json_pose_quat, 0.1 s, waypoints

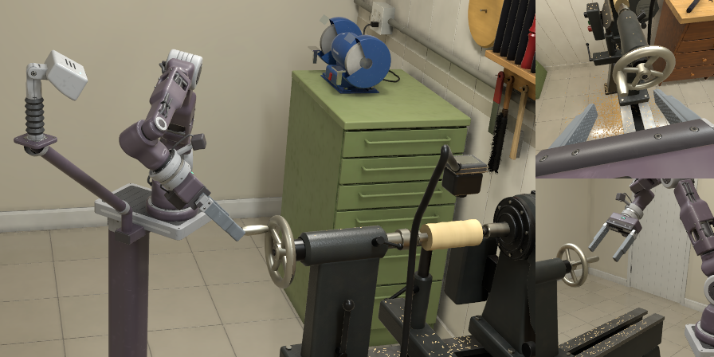R 423 -262 1142, 54 47 -70, 74 -66 12, 99. Camera 1220 -1635 1915, -43 82 -39, 87 49 7
{"arm": {"position": [0.423, -0.262, 1.142], "rotation": [0.104, -0.833, -0.397, -0.371], "gripper": 0.099}}

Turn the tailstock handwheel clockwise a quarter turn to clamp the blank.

{"arm": {"position": [0.397, -0.288, 1.157], "rotation": [0.102, -0.832, -0.399, -0.371], "gripper": 0.110}}
